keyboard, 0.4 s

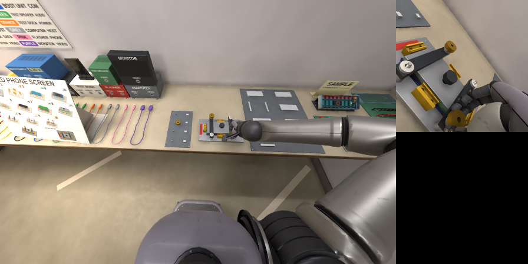R 165 538 326, 0 100 -1, 0 1 100, 18, tips 12 24 104, 20 54 105, 5 56 106, -9 34 53. Base. Head 2 58. Camera 598, 0 85 53, 100 0 0

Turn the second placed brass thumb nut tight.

> e5 x14 thumb 0 -2 1 index 0 1 0 ring 0 0 -3
